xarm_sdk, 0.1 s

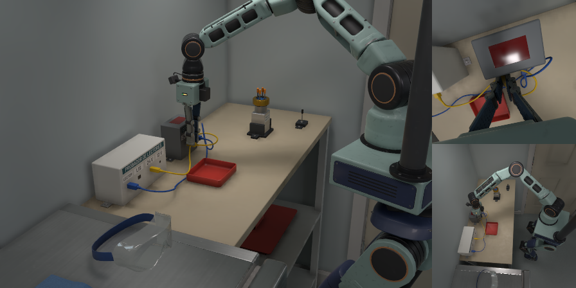R 582 158 73, 4 2 -100, 30 -95 -1, 11. Base. Camera -446 1107 652, 64 -66 -40, -72 -69 -2
arm.set_servo_cartesian([582.3, 157.6, 73.1, -179.7, -2.3, 17.3])
arm.set_gripper_position(67)
base.move(0.0, 0.0, 0.0)

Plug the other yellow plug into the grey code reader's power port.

arm.set_servo_cartesian([588.7, 159.1, 72.1, -179.8, -2.6, 17.3])
arm.set_gripper_position(0)
base.move(0.1, 0.0, 0.0)
